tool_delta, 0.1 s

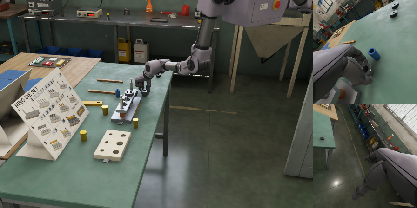R 536 493 2058, 0 100 0, -58 0 82, 96, tips 15 -12 123, 26 105 124, 5 106 125, -16 106 122, -40 102 103. L -58 836 1685, 0 100 0, 58 0 -81, 43, tips 15 -16 125, 23 -74 125, 5 -74 125, -11 -40 66, -27 -37 59. Base. Camera 869, 1 48 88, 100 -2 0

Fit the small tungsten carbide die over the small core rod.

L500500500500500500490t500494500i499506500m500504500r500500500l500500500 B500500500
